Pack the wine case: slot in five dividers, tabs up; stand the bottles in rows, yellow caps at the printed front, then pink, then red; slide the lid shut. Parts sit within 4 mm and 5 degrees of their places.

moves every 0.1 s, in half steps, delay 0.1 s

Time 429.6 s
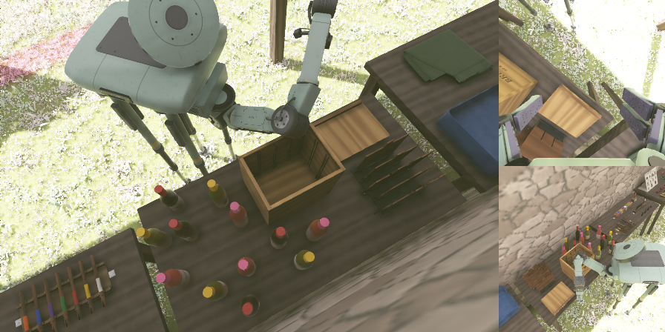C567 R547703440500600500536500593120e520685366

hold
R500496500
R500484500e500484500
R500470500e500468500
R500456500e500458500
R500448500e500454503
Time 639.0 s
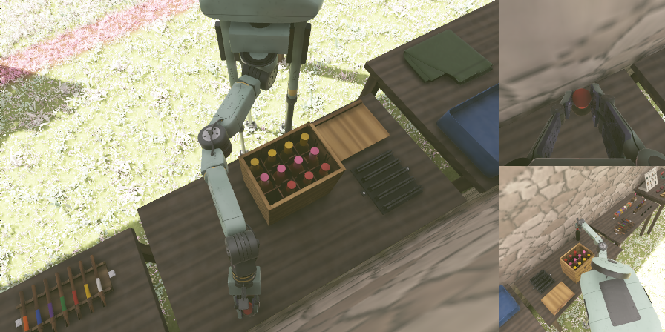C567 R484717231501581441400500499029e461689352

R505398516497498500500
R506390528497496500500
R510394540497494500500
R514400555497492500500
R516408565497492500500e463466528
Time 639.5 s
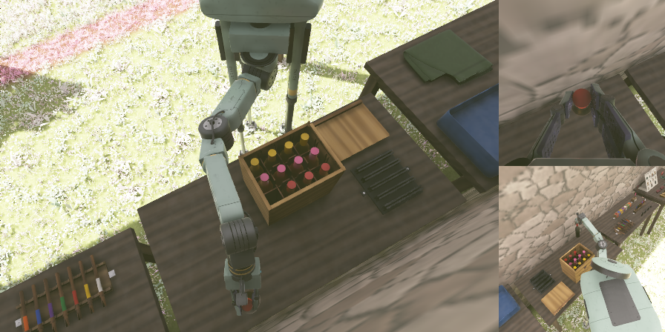C567 R486692238503580440400500495029e460676356

R518416571498492501500
R519420576500492500500
R520418580499492498500
R520418580499490498500
R521418582498490501500
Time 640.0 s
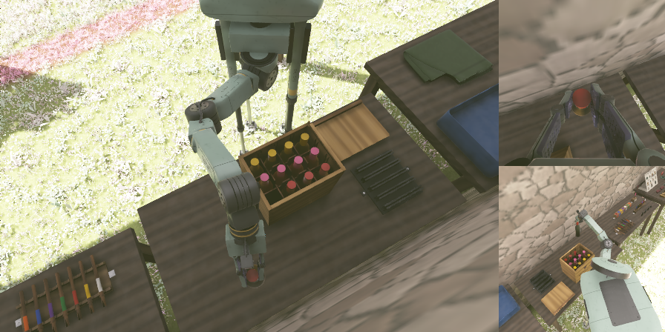C567 R491671258508580440401501488029e452668364

R522424583498490501500
R524428585499490498500
R523434590499490498500
R524442595500492500500e478480531
R526448601498492501500
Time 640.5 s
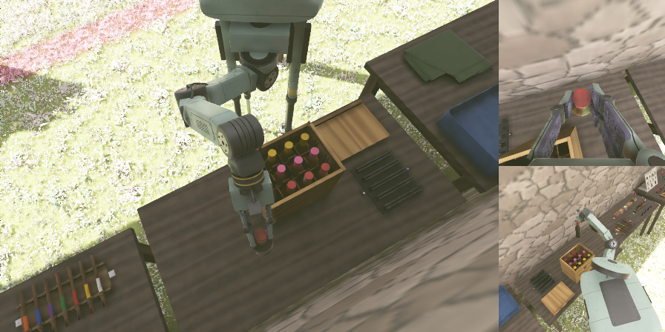C567 R497653280513580441402500479029e446660373

R527458600499490498500
R526468601499492498500
R526478601500492500500
R525486596500492500500
R520496583500494500500
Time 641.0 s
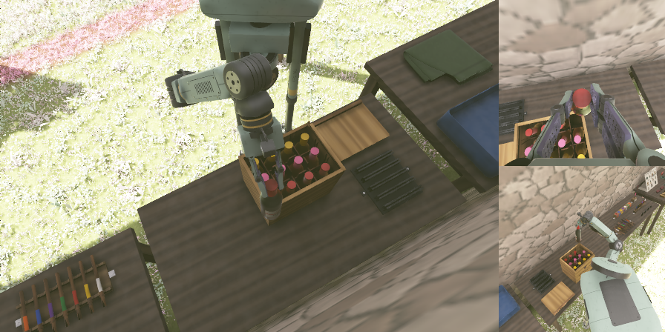C567 R504645306517580442404500472029e439657382

R513508560500496500500
R511520544
R506530528499498498500e480526500
R502534513
R499536506502498499500
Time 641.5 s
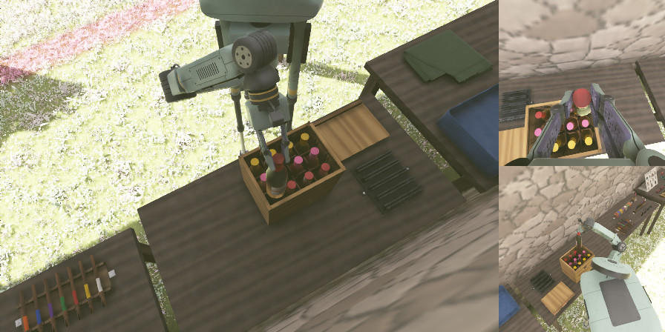C567 R507650319519579442405500469029e434661384

R500534500
R498534497500498500500
R498536494
R495538494500498500500
R498542494
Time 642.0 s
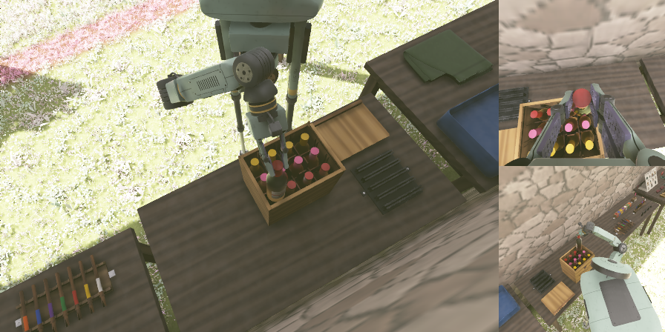C567 R507660318520579443405500468029e430668384

R498534494
R499524498
R498512501
R498504501
R498500501
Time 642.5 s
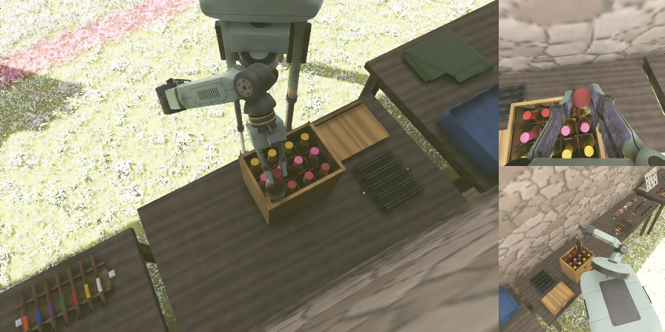C567 R507668317520580443406500467029e428672384

hold
hold
hold
R500504500501500502500
R499512498500498503500
R499518498
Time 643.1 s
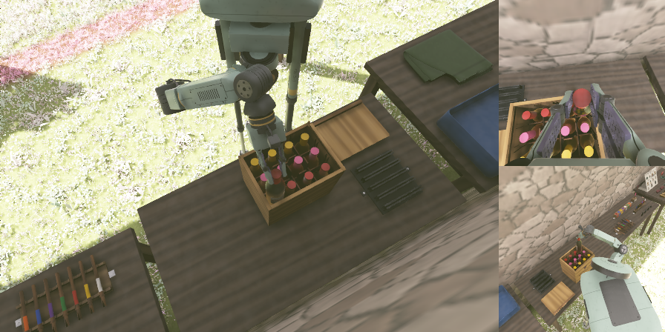C567 R507669317519580444406500467029e428673384

R498520501
R500526503
R501538502
R501558502e487538500
R500576503e484552499
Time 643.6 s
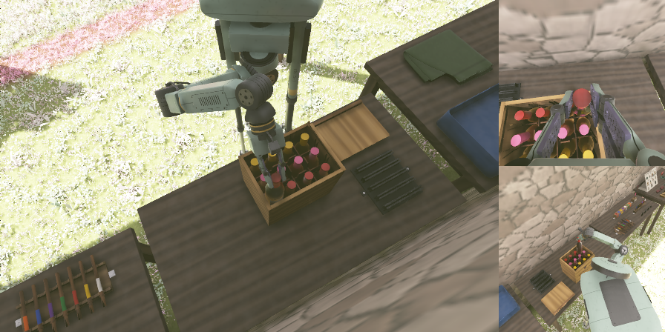C567 R507678316519580443406499467029e425679385

R500592503503500500500e479556506
R498594501e480552510
R500596503e482558509
R501592504e484556509
R501574504
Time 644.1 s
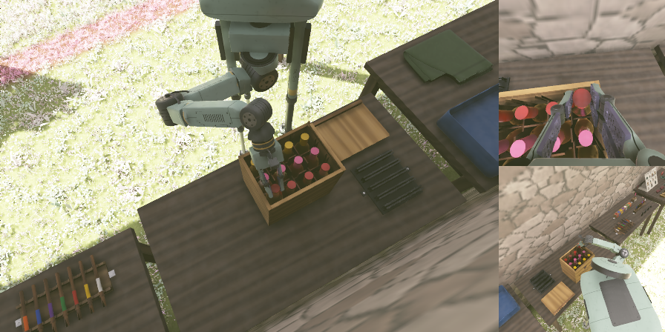C567 R507704316519580443406499467029e420695387

R500554503
R500534503
R498520501
R500506503
hold
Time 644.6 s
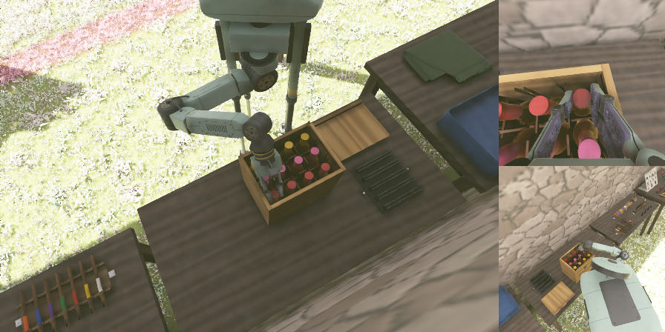C567 R507716316519580444406499467029e419700388

hold
R500498500500500500500
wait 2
R500500500500500500510
R500500500500500500505
hold
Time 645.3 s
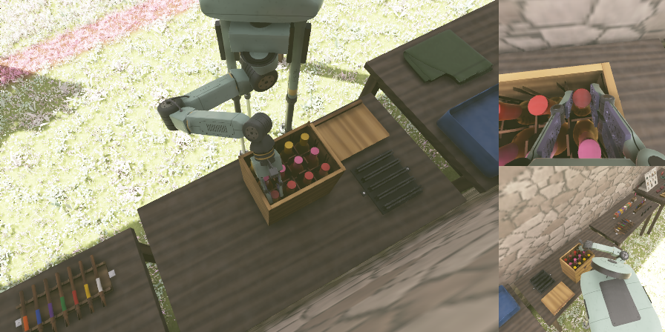C567 R507716317519580444406499467032e419700388

hold
hold
R500492500
R501480502
R501458502
R501442502
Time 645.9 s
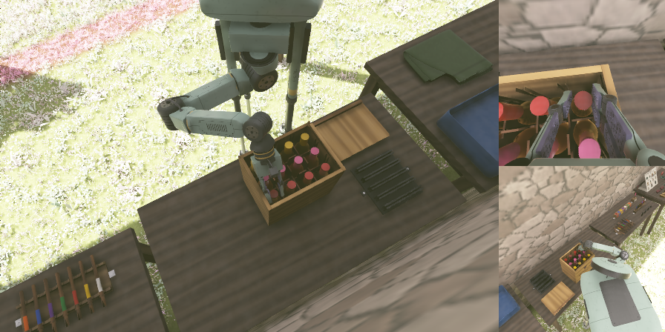C567 R507713317519580444406499467034e420697387

R500432500
R502436499
R502450499
R500470500
R499486498
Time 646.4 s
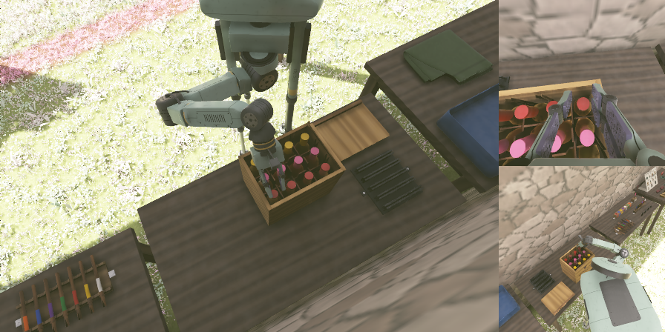C567 R507698317519580444406499467034e422689386

hold
R500500500
hold
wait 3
R499502498
hold
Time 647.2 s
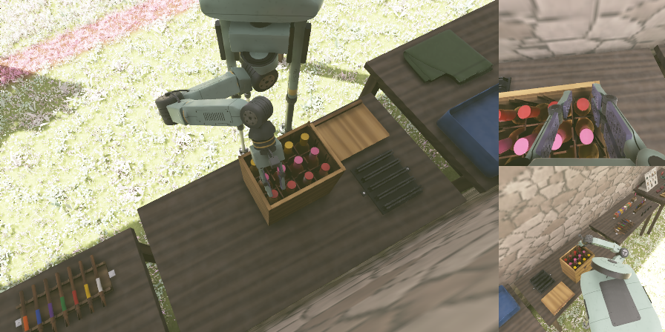C567 R507697317519580444406499467034e422688386

hold
hold
B496500500
B485499499
B469497499
B454495500
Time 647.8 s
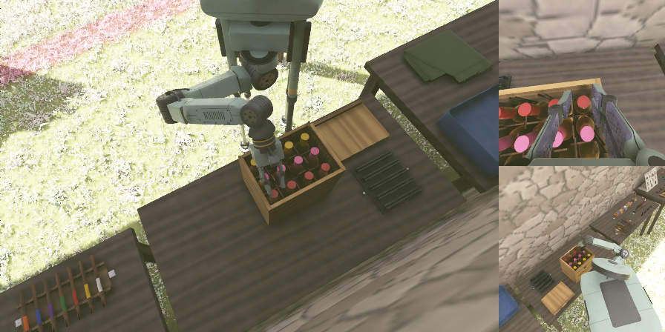C567 R507698322519581444406499467034e422688392

B446494500
B445494500
B449494500
B458495500
B473497500
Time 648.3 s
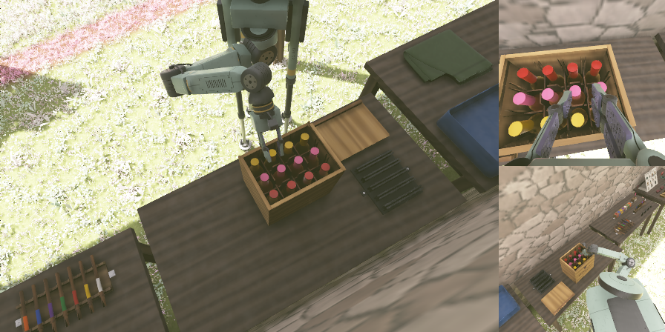C567 R507696350519580443406499467034e422688419

hold
hold
hold
hold
hold
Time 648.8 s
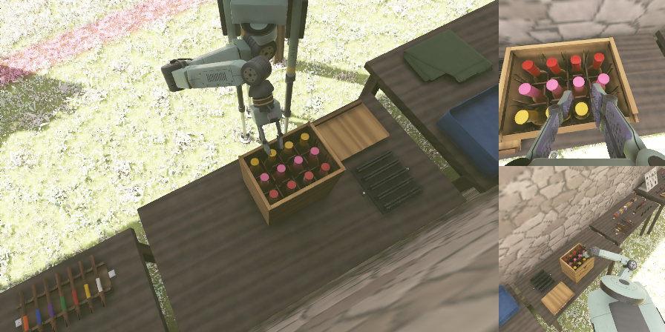C567 R507697352519580444406499467034e422688421

hold
hold
hold
R501500502500500500503
R509500508500498500500
R519500518503494500500
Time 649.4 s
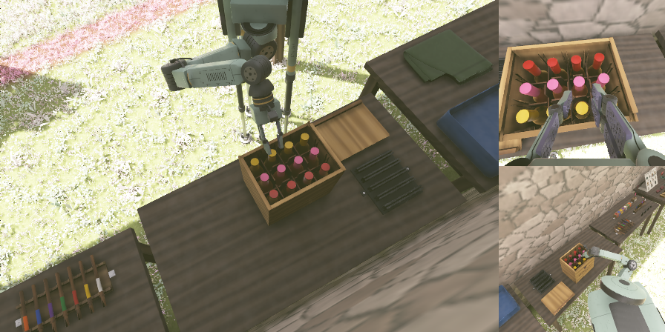C567 R508697353519580444406499466037e422688421

R539500536504488502500
R557500552505484504500
R572500566508478504500
R577500572511472504500
R580500573511466504500
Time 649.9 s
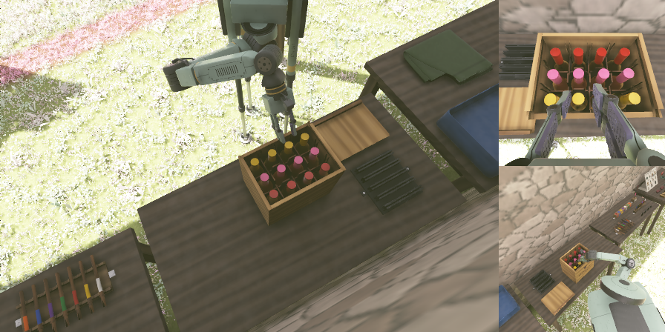C567 R523697367525584452413499451037e427684416

R578502571512464506500
R576500571510464507500
R572500569510464507500e551484454
R568500564512464509500e555484454
R564502559510466510500e559482456
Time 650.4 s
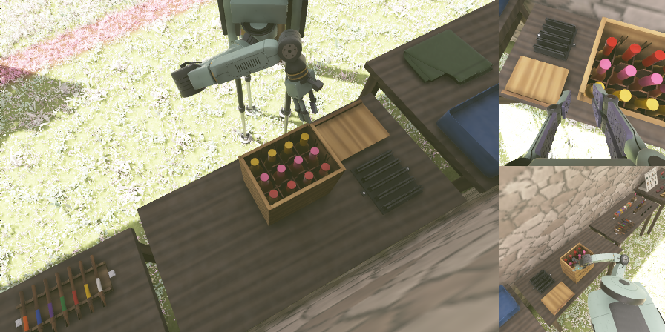C567 R542697385532590470433499426037e440678405

R564502559509466508500
R563500560507464510500
R560500557507464510500
R560500557508464511500
R562502559507464512500
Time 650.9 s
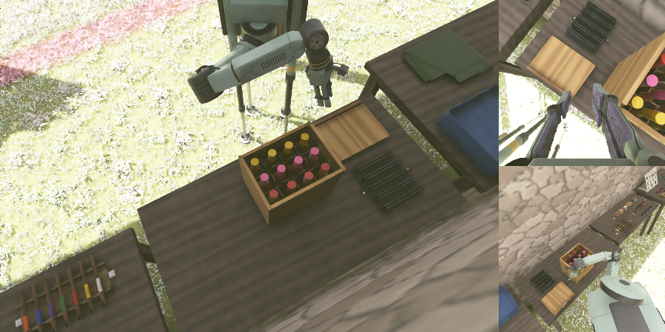C567 R558697401530595486460499408037e457673395

R559504558504466512500
R558512557503466510500
R556522555504464512500
R553536550504464512500
R550552547501464512500e580514477
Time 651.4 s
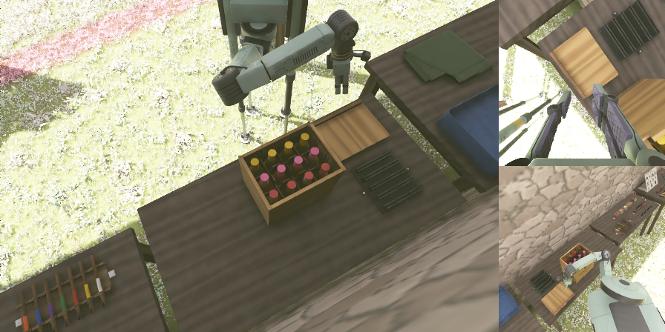C567 R573702415521598498491500400037e479668389

R543566540501466512500
R534576532500466513500
R528586527498464511500
R522594523498466511500
R517602520498468511500
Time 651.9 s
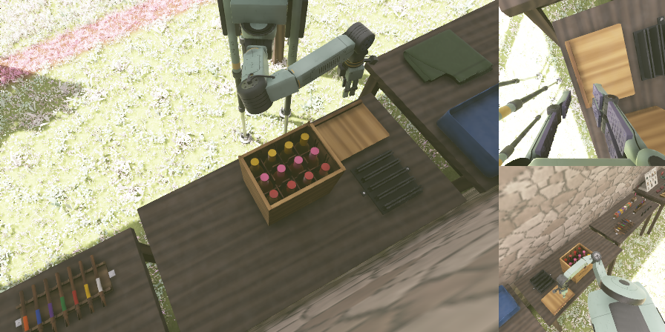C567 R582723424509600502523500403037e496676384

R512604513497468510500
R509606508496472508500
R505600506496476508500
R502574503498484504500e520538493
R501550502498492501500
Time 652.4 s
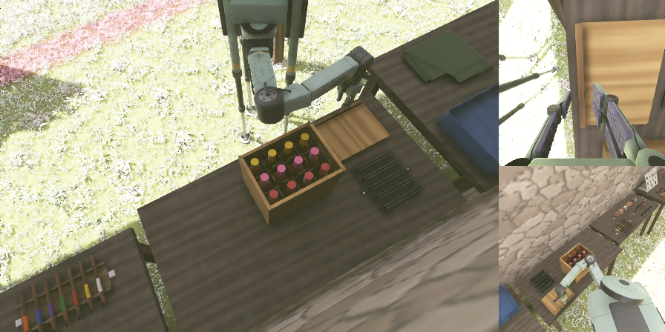C567 R585749426500600501545500411037e506686381

R500530500
R500518500
R500510500500500500500
R500506500
hold
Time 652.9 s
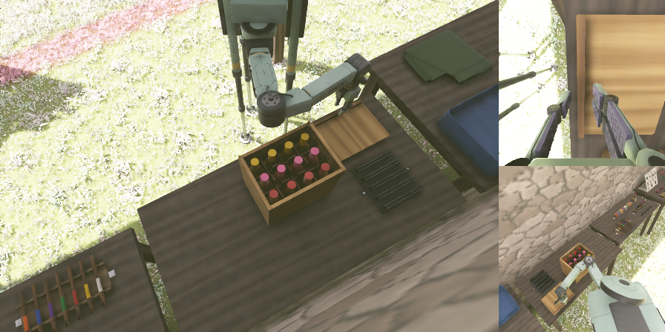C567 R585754426500600500546500411037e506689381

R500500500
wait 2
R498510501
R496524501
R496540501
R498548501
R500544503
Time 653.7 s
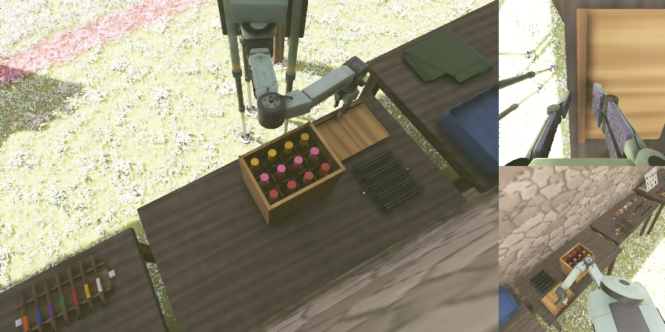C567 R584760426500600500546500411037e506692381

R500530500
hold
R500504500
hold
hold
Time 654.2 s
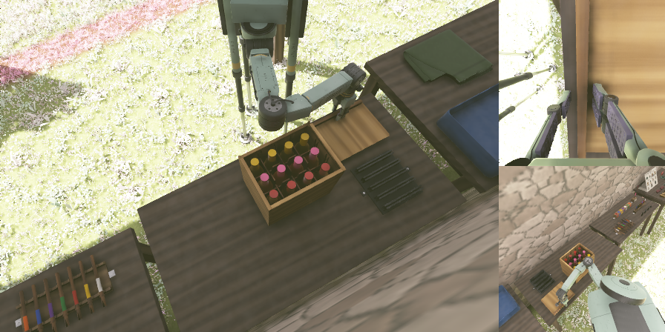C567 R584765427500600500546500411037e507694380

R500500500500500500463
hold
hold
hold
hold
hold
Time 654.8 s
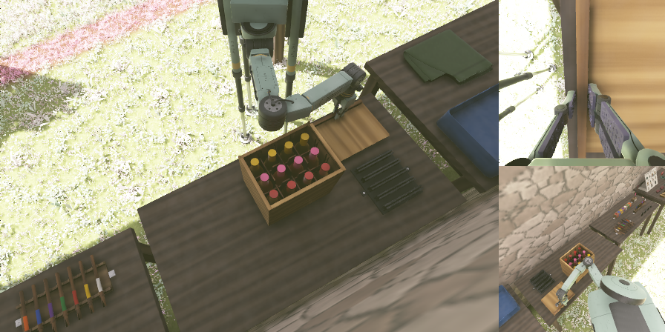C567 R584765427500600500546500411016e507694380

hold
hold
R500498500
R500486500
R500470500
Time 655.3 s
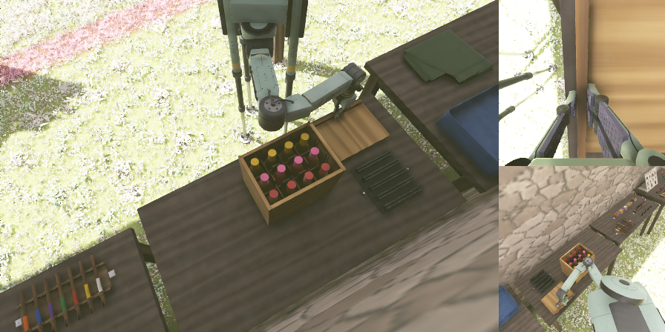C567 R584765427500600500546500411016e507694380

R500442500
R500414500
R500396500
R502390499
R502386499e498454511
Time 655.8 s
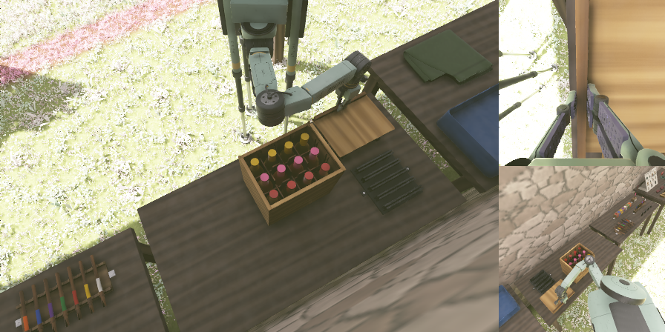C567 R584745427500600501546500411016e505683382

R500386500
R497388500498500501500
R492388499
R478390497
R461398494
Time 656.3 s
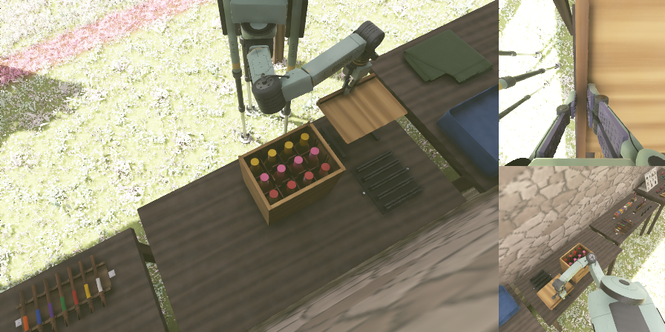C567 R583715427500600500546500411016e503670386

R440414493
R420428490
R403450488
R393470488e411520502
R388486487e394518512
